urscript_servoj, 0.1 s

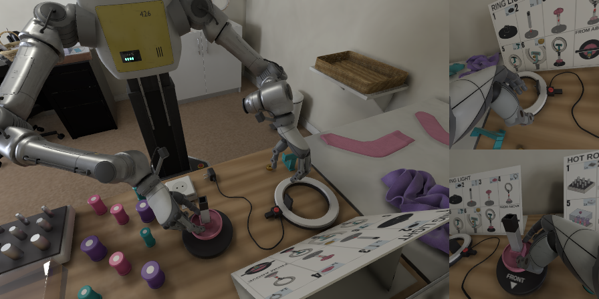R joints 55 38 -65 86 -151 34 -80, 698 17 862, 14 66 -73, 99 -14 7, 21, tips 15 29 132, 17 84 135, 7 48 69, -11 46 61. L joints 26 45 -30 110 27 -82 77, 658 310 886, 4 -26 -97, -87 -48 9, 55, tips 13 -15 134, 25 -87 135, 6 -86 135, -11 -87 131. Torso joints 748. Base. Camera 1039 -23 1405, -70 26 -66, 37 93 -3
servoj([0.9644, 0.6574, -1.1340, 1.5077, -2.6394, 0.6014, -1.4008]) # right
rq_move(203) # right
set_thumb([0.015, 0.029, 0.132]) # right
set_index([0.017, 0.084, 0.135]) # right
set_middle([0.007, 0.048, 0.069]) # right
set_ring([-0.011, 0.046, 0.061]) # right
servoj([0.4563, 0.7865, -0.5250, 1.9150, 0.4667, -1.4321, 1.3354]) # left
rq_move(120) # left
set_thumb([0.013, -0.015, 0.134]) # left
set_index([0.025, -0.087, 0.135]) # left
set_middle([0.006, -0.086, 0.135]) # left
set_ring([-0.011, -0.087, 0.131]) # left
set_torso([0.748])
set_base([0.000, 0.000, 0.0000])

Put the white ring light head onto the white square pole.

servoj([0.9776, 0.7252, -1.1302, 1.5700, -2.5888, 0.6073, -1.4063]) # right
rq_move(151) # right
set_thumb([0.013, 0.013, 0.134]) # right
set_index([0.017, 0.094, 0.136]) # right
set_middle([0.007, 0.048, 0.075]) # right
set_ring([-0.011, 0.045, 0.067]) # right
servoj([0.5063, 0.7440, -0.6283, 1.8727, 0.3333, -1.5567, 1.3793]) # left
rq_move(118) # left
set_thumb([0.013, -0.016, 0.134]) # left
set_middle([0.007, -0.087, 0.135]) # left
set_ring([-0.011, -0.088, 0.131]) # left
set_base([0.000, 0.000, 0.0002])
